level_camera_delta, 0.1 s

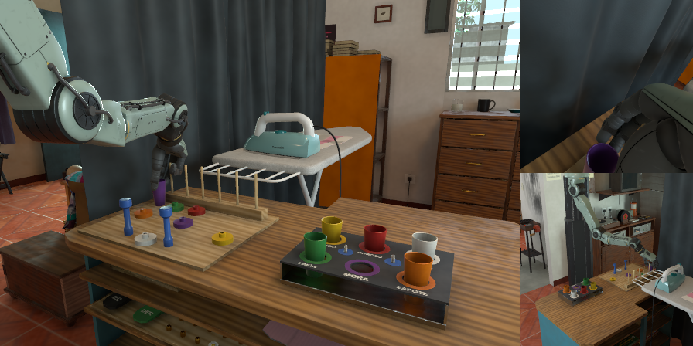R -301 268 1026, -31 95 2, 9 0 100, 44, tips 19 24 149, 31 87 150, 8 87 150, -13 48 80. Base. Camera 349, 0 23 97, 100 1 0

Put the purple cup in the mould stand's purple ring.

R500504500500500500492t500504500i500495500m500495500r500500500 B500500500
